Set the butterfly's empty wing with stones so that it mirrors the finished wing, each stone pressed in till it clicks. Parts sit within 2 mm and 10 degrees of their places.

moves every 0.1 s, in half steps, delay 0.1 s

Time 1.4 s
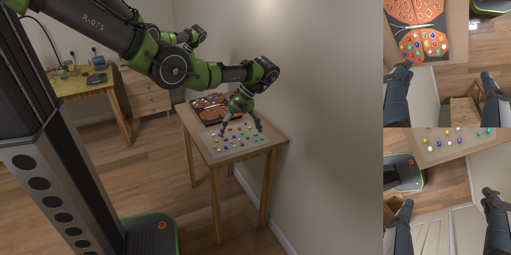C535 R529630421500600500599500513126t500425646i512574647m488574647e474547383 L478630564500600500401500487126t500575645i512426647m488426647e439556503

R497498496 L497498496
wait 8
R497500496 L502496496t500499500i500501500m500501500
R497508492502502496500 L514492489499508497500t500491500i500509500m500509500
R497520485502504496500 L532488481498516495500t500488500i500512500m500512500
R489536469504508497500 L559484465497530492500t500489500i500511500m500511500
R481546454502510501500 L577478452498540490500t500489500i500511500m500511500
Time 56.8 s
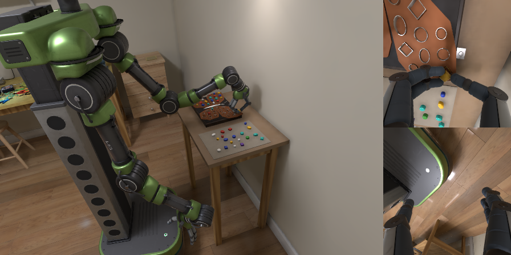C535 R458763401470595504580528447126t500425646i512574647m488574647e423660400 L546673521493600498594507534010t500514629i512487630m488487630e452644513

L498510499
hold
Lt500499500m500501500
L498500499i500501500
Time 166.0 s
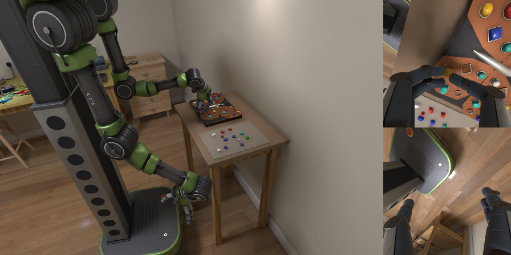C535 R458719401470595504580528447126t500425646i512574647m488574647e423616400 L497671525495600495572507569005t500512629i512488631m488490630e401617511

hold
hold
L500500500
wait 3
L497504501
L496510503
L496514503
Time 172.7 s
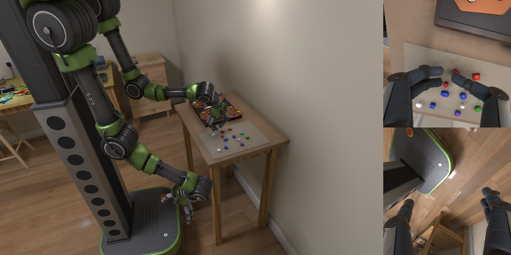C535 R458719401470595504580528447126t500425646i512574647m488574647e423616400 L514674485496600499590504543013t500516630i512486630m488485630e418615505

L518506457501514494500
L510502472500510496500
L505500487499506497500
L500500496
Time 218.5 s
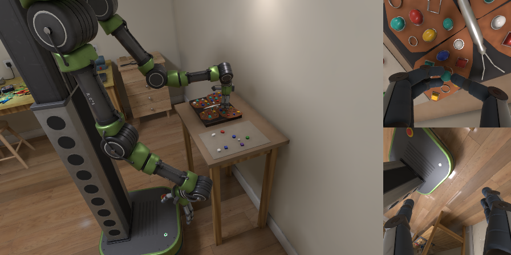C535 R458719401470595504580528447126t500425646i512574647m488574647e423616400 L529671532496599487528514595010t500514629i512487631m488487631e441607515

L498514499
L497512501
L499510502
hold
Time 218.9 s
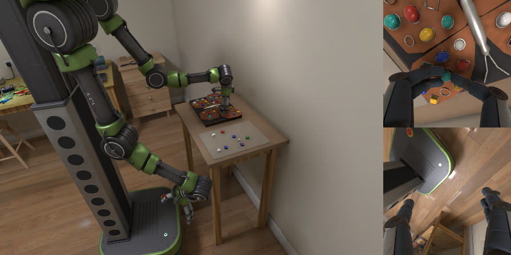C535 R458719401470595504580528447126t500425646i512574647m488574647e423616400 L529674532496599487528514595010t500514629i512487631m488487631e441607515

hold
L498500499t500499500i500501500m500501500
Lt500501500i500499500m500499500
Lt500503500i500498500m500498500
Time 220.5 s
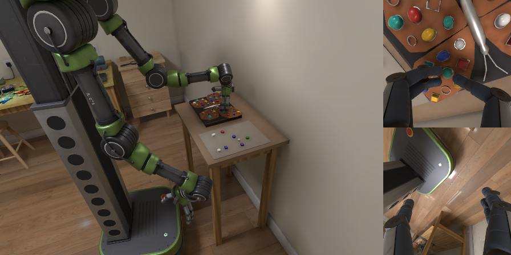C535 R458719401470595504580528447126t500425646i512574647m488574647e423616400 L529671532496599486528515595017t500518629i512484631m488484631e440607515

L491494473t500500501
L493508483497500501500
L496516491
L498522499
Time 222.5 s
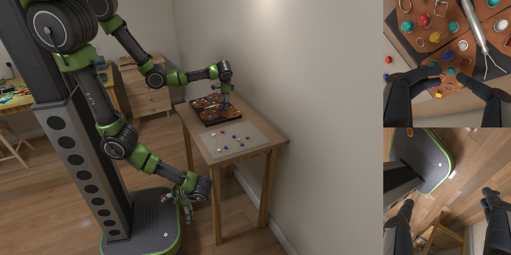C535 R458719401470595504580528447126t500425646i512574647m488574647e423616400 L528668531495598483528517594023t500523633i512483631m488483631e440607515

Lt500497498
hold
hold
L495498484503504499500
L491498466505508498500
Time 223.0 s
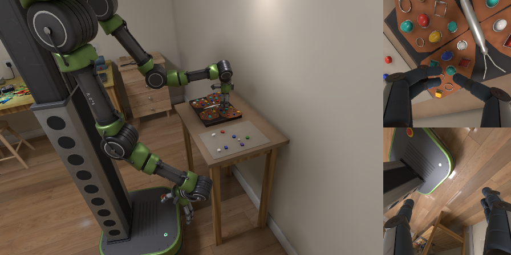C535 R458719401470595504580528447126t500425646i512574647m488574647e423616400 L528668531495598483528517594018t500518630i512483631m488483631e440607515

L486500441508512497500
L482500423508516497500
L479498406509518496500
L475498392509518496500
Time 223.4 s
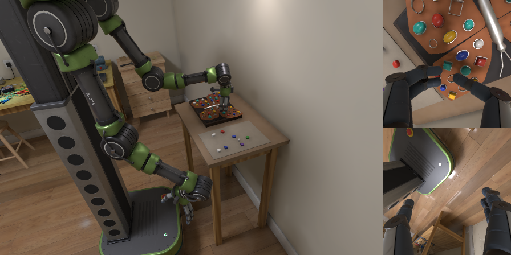C535 R458719401470595504580528447126t500425646i512574647m488574647e423616400 L526668522496599488535513593018t500518630i512483631m488483631e437609512

L474498385509518496500
L474502385509518496500
L476512390509518496500
L477526400509518496500
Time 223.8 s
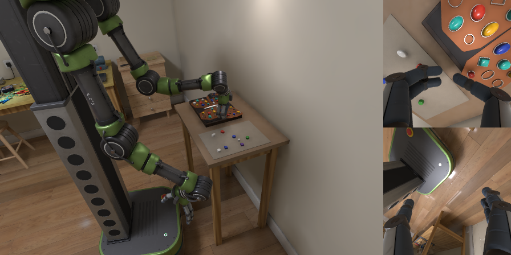C535 R458719401470595504580528447126t500425646i512574647m488574647e423616400 L522669501498600495546506589018t500518630i512483631m488483631e430611505

L480534417507518495500
L484536435506516497500
L487530455504514497500
L492522471504510497500
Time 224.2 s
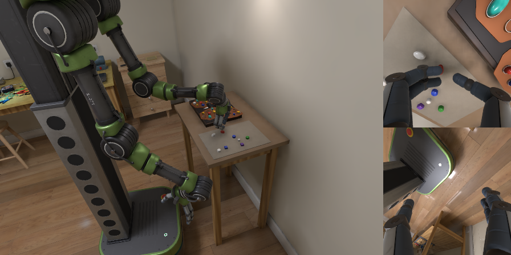C535 R458719401470595505580528447126t500425646i512574647m488574647e423616400 L519675489499600499554501584018t500518630i512483631m488483631e428612502

L495512484
L497506494
hold
hold
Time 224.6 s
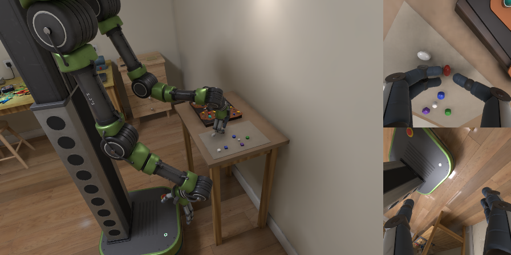C535 R458719401470595505580528447126t500425646i512574647m488574647e423616400 L519676487500600501557499582018t500518630i512483631m488483631e428612501

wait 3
L499506502
L499516502498502499500
L499522502
L497524501
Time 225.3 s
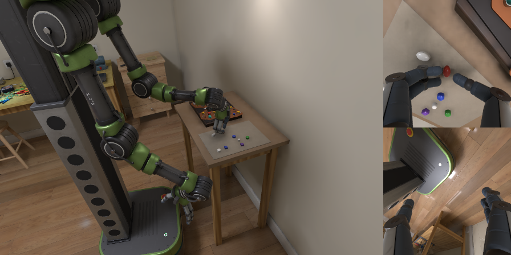C535 R458719401470595505580528447126t500425646i512574647m488574647e423616400 L519678487500600500557500582018t500518630i512483631m488483631e428612501

L497520501
L497516501
hold
L498506499
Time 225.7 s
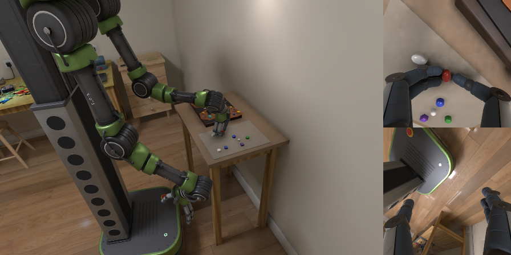C535 R458719401470595505580528447126t500425646i512574647m488574647e423616400 L519681487501600500557500582018t500518629i512483631m488483631e428612501

hold
Lt500497501i500504500m500505500
Lt500496501i500505500
Li500505500m500505500
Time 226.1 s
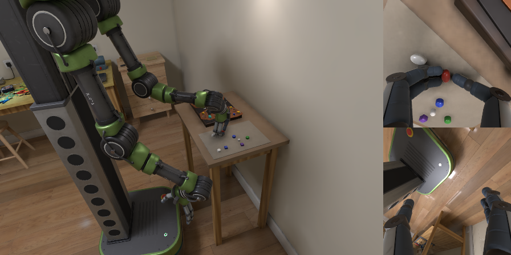C535 R458719401470595504580528447126t500425646i512574647m488574647e423616400 L519681487501600500557500582014t500516629i512485631m488485631e428611501

Li500501500m500501500
Lt500499500i500501499m500502499
Lt500499499i500501499
Lt500498499i500502499m500503499
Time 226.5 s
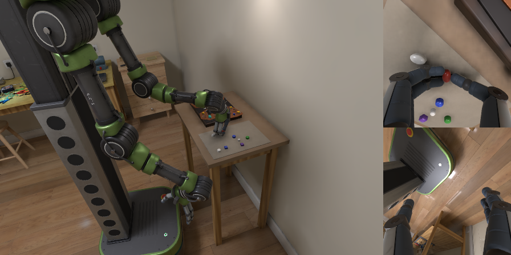C535 R458719401470595505580528447126t500425646i512574647m488574647e423616400 L519681487501600500557500582010t500514629i512488630m488488631e428611501

Lm500502499
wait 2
L496502500
L496500500
hold
L497498501
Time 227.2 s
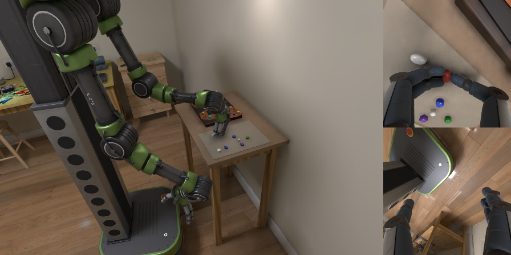C535 R458719401470595505580528447126t500425646i512574647m488574647e423616400 L519681487501600500557500582009t500514628i512488630m488489631e428612501

L497494501
L497488501
L497480501
L499476502499502502500
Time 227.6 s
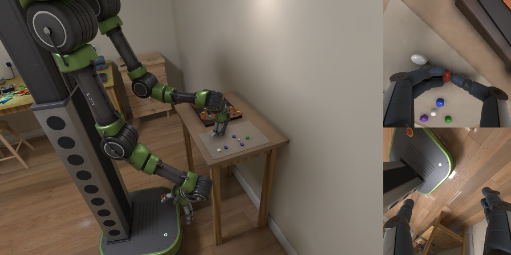C535 R458719401470595505580528447126t500425646i512574647m488574647e423616400 L519680487501600500557500582009t500514629i512488630m488489631e428612501

L505466516499510502500
L513456536496520503500
L521448563495532504500
L528448585493540505500
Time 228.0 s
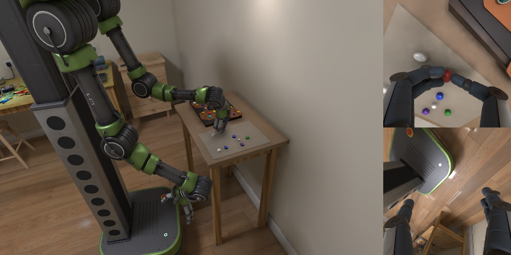C535 R458719401470595505580528447126t500425646i512574647m488574647e423616400 L520674490499600499563502578009t500514629i512488630m488489631e427612503

L538460605493546505500
L543478617495548506500
L543494617495548506500
L540504609496548507500
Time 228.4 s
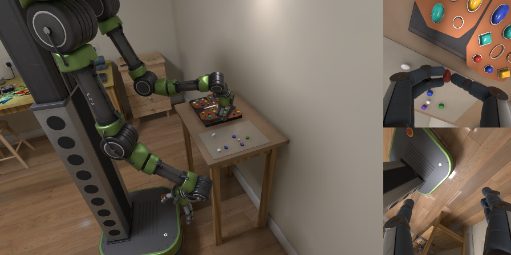C535 R458719401470595505580528447126t500425646i512574647m488574647e423616400 L526669504495600495578507562009t500514629i512488630m488489631e429612507

L533508592496546507500
L526508572496542507500
L517506549497534505500
L510504532498526504500
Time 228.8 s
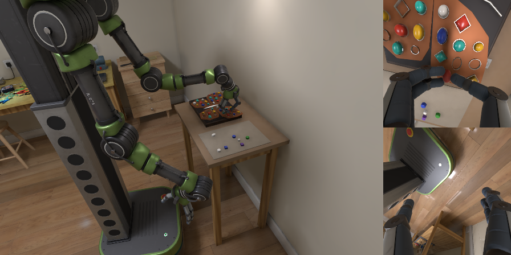C535 R458719401470595505580528447126t500425646i512574647m488574647e423616400 L532670520489599495591512539009t500514629i512488630m488489631e436609513

L505502516
hold
hold
hold
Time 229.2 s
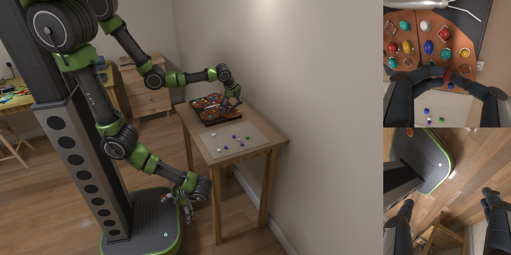C535 R458719401470595504580528447126t500425646i512574647m488574647e423616400 L533671524487599495595514528009t500514629i512488630m488489631e438608515

L497500501
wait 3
L497504501500502500500
L497510501502504501500
L497514501
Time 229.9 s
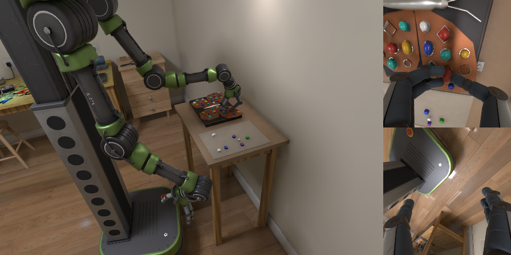C535 R458719401470595504580528447126t500425646i512574647m488574647e423616400 L533672525486599496595514527009t500514629i512488630m488489631e438608515

L498512499
L498510499
L498508499
L498506499
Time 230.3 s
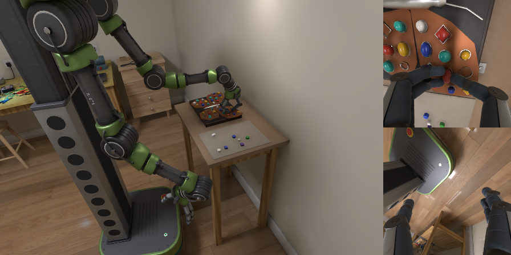C535 R458719401470595504580528447126t500425646i512574647m488574647e423616400 L533674525486599497595514527009t500514629i512488630m488489631e438608515

hold
Lt500499500i500501500m500501500
Lt500501500i500499500m500499500
Lt500503500i500498500m500498500
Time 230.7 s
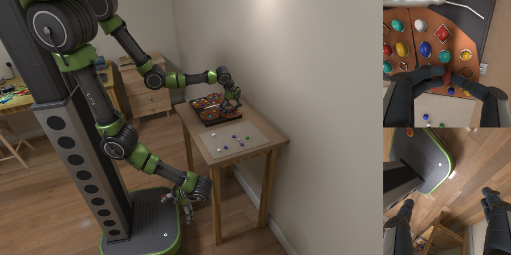C535 R458719401470595504580528447126t500425646i512574647m488574647e423616400 L533674525486599497595514527009t500514629i512488631m488488631e438608515

Lt500504500i500497500m500497500
hold
Lm500498500
L499500502
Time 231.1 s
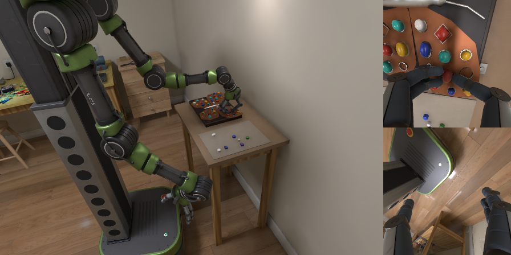C535 R458719401470595504580528447126t500425646i512574647m488574647e423616400 L533674524486599497595514527015t500517628i512485631m488485631e438608515

hold
Lt500502501
Li500499500
Lt500503501
hold
Li500499500
hold
L499492502t500504502
L499480502
L494470499499500502500
L480468494498500504500t500500501m500498500
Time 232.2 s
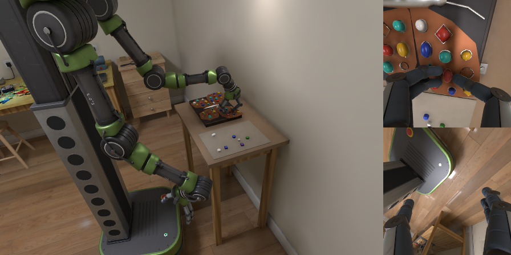C535 R458719401470595505580528447126t500425646i512574647m488574647e423616400 L533674525486599497595514527017t500519629i512484630m488485631e438608515

L469476491497500505500t500498500
L468488492
L476500494
L488512498499500502500
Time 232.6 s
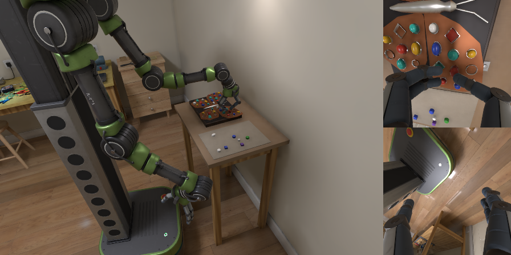C535 R458719401470595504580528447126t500425646i512574647m488574647e423616400 L529669523484599495595517527018t500518630i512484630m488483631e435610514

L494520499
L500526500
L502526501
L502530501
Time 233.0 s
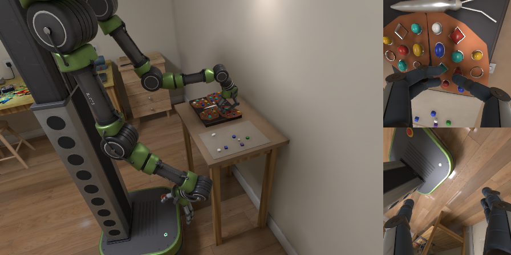C535 R458719401470595504580528447126t500425646i512574647m488574647e423616400 L529672523484599495595517526015t500515627i512484630m488483631e435609514

L500530500t500505504
hold
L496524500t500510508
Lt500511509i500500501
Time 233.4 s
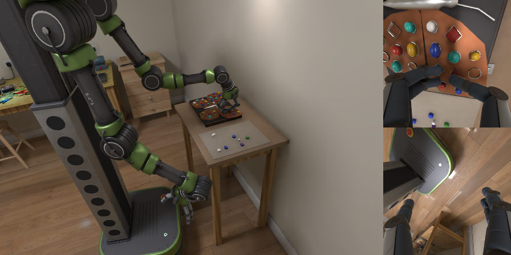C535 R458719401470595505580528447126t500425646i512574647m488574647e423616400 L530673524485599495595516527011t500511624i512483630m488483631e436609514

L492512498t500513510
L488488498t500515510
L491474500t500517511
L504472505t500516509
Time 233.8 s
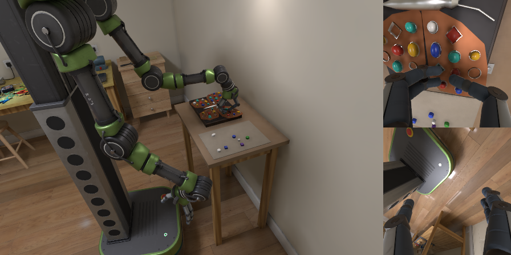C535 R458719401470595505580528447126t500425646i512574647m488574647e423616400 L529672523485599495595516527013t500513627i512483631m488483631e436609514

L517476511t500513506
L521486511t500509503
L513492509t500495497
Lt500491495
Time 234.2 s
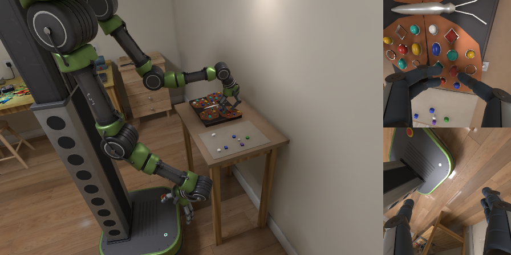C535 R458719401470595504580528447126t500425646i512574647m488574647e423616400 L531669524483598495595517526028t500528635i512483631m488483631e437609515

L501496503t500491495
hold
L500498500
hold
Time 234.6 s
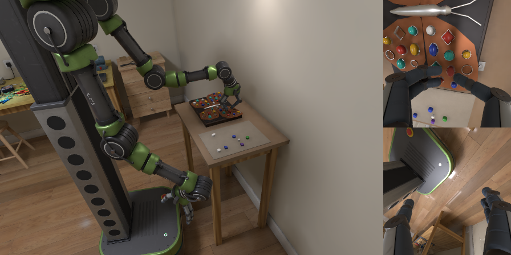C535 R458719401470595504580528447126t500425646i512574647m488574647e423616400 L532668525483598495595518526019t500519630i512483631m488483631e438608515

hold
L498500483501498498500
L499500463502498496500
L497500436504498493500
L498498413503496490500
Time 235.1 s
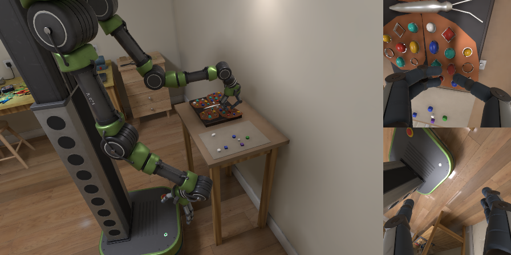C535 R458719401470595504580528447126t500425646i512574647m488574647e423616400 L532669522484599496595516527018t500518630i512483631m488483631e437609513

L497500393503496490500
L499500380503496490500
L501512372503496490500
L499526371503496490500
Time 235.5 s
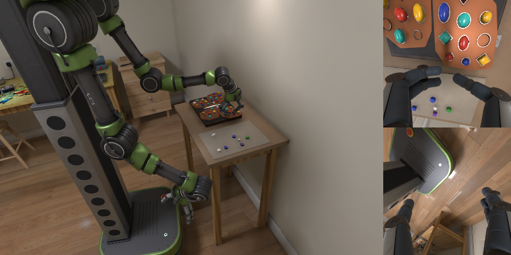C535 R458719401470595504580528447126t500425646i512574647m488574647e423616400 L532669507489599497595511529018t500518630i512483631m488483631e435610509

L498538377503496490500
L499540389503496490500
L498530409503496490500
L498518427501496489500
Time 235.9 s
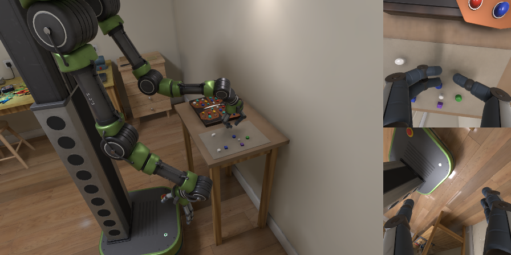C535 R458719401470595504580528447126t500425646i512574647m488574647e423616400 L533675484495600499595505532018t500518630i512483631m488483631e435609501

L497506449
L497502467501498494500
L499500484
hold
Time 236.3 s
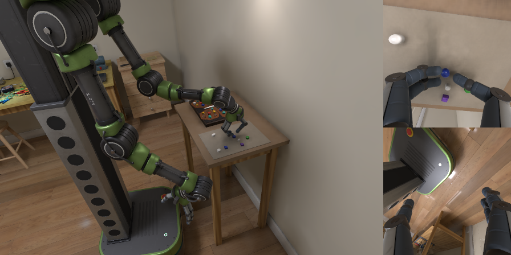C535 R458719401470595505580528447126t500425646i512574647m488574647e423616400 L532676476500600500594500534018t500518630i512483631m488483631e435609498

L498500499
hold
hold
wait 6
L498508504500490500500
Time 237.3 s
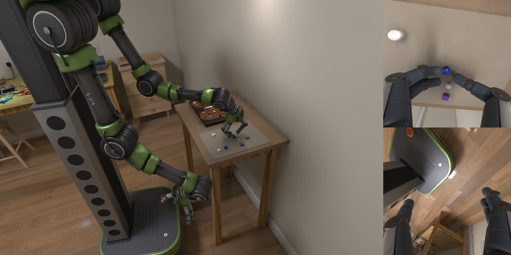C535 R458719401470595505580528447126t500425646i512574647m488574647e423616400 L533677475500600500594500534018t500518630i512483631m488483631e435609498

L498516504498480499500
L498522504500480500500
L497522501
L497520501
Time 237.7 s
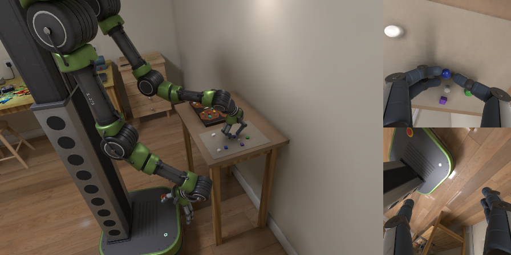C535 R458719401470595505580528447126t500425646i512574647m488574647e423616400 L532679476500600500591500542018t500518630i512483631m488483631e436608498

L497514501
L497508501
L497506501
hold
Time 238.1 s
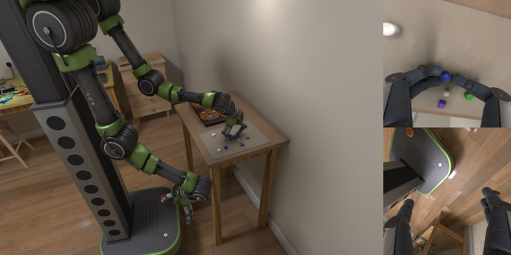C535 R458719401470595505580528447126t500425646i512574647m488574647e423616400 L533681476500600500590499543017t500518629i512483631m488483631e437608497

Lt500497501i500505500m500505500
Lt500496501
Li500505500m500505500
L493506501499500502500t500500501i500501499m500501499
L493506501t500499499i500501498m500501498
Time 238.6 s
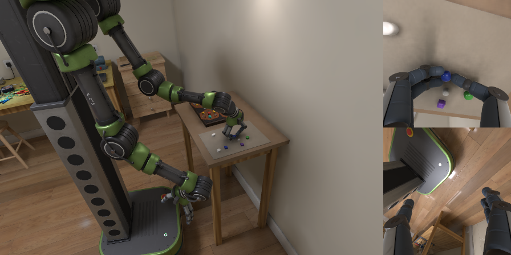C535 R458719401470595505580528447126t500425646i512574647m488574647e423616400 L533681476501600500590499543010t500515629i512487631m488487631e437607497

Li500501499m500501499
Lt500498499m500502499
Lt500498500i500502500m500502500
hold
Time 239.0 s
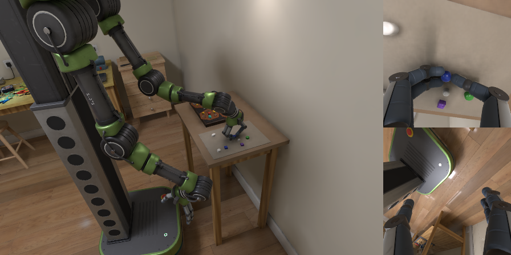C535 R458719401470595505580528447126t500425646i512574647m488574647e423616400 L533681475500600500590500543010t500515628i512487630m488487630e437607497

hold
L496502500
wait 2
L495500502
L495494502
L495488502
L497482501
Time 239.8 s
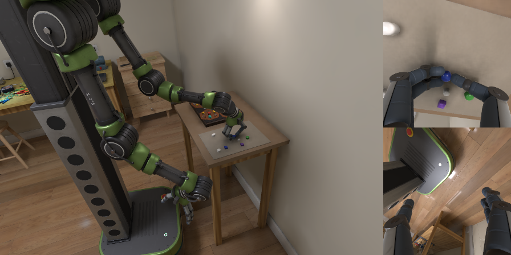C535 R458719401470595505580528447126t500425646i512574647m488574647e423616400 L532681475500600500590500543010t500514628i512488631m488487631e437608497

L499476502
L501474516
L503472533499500502500
L508474558498500504500
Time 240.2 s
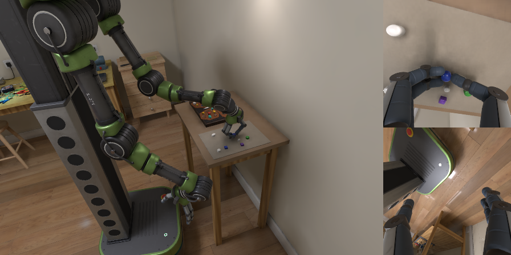C535 R458719401470595505580528447126t500425646i512574647m488574647e423616400 L532678476500600500590500543010t500514629i512488631m488487631e436608498

L512476576497500505500
L514468595496500507500
L514458607496500507500
L515460614496500507500
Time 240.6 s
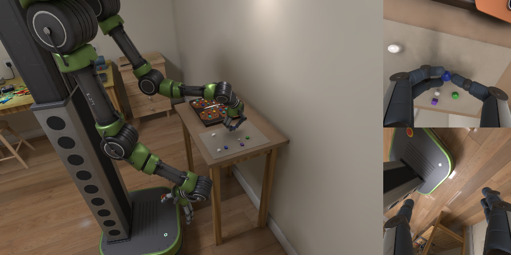C535 R458719401470595505580528447126t500425646i512574647m488574647e423616400 L534674487497600499590503543010t500514629i512488631m488487631e437608502

L514474616497500505500
L516486617497500505500
L514496616497500505500
L515502609497500505500
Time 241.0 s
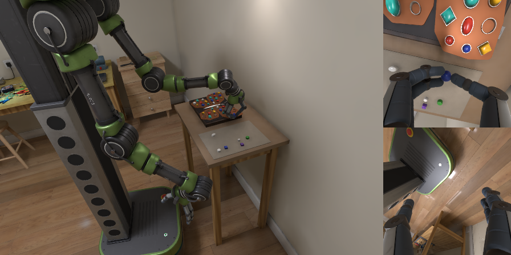C535 R458719401470595505580528447126t500425646i512574647m488574647e423616400 L537669508493600496590508543010t500514629i512488631m488487631e440607509

L514508600497500505500
L511510582499500506500
L509508565499500506500
L504506545
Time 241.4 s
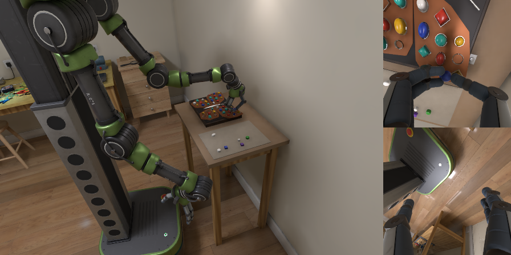C535 R458719401470595505580528447126t500425646i512574647m488574647e423616400 L540670523490599495590512543010t500514629i512488631m488487631e444606514

L503502529499500502500
L499502515
hold
hold
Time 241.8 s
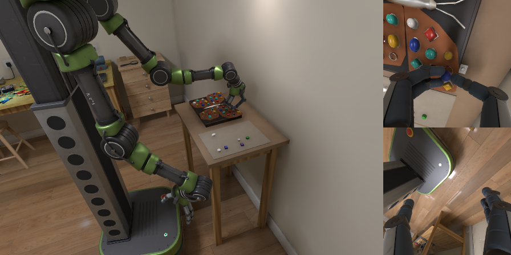C535 R458719401470595504580528447126t500425646i512574647m488574647e423616400 L541671529488599494589514542010t500514629i512488631m488487631e446604516

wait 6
L498498499
hold
hold
L499504497
L499510497
L499514497
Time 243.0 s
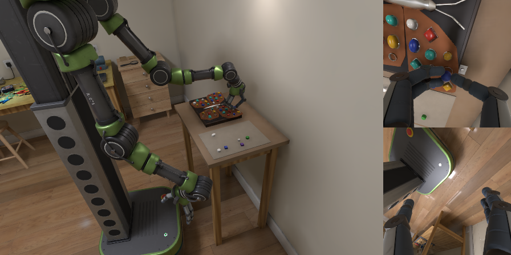C535 R458719401470595504580528447126t500425646i512574647m488574647e423616400 L541671529488599494589514542010t500514629i512488631m488487631e446604516

L499512497
L500510500
L498508499
L497506501
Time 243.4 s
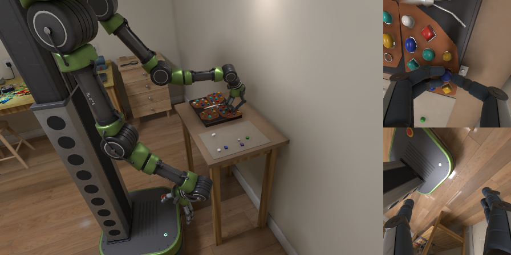C535 R458719401470595504580528447126t500425646i512574647m488574647e423616400 L541674529487599494589514542010t500514629i512488631m488487631e447604516

Li500501499
Lt500499500i500501500m500501500
Lt500501500i500499500m500499500
Lt500503500i500498500m500497500
